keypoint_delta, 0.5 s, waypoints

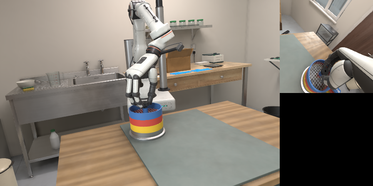R 1 235 760, 0 100 0, -81 0 -59, 27, tips 21 43 176, 33 93 177, 9 90 177, -15 61 80, -31 60 72. Base. Camera 379, -2 25 97, 100 8 0

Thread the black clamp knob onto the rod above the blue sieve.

R505502496489499462505499539t503508498i500496499m500495499r500500500l501500500 B500500500
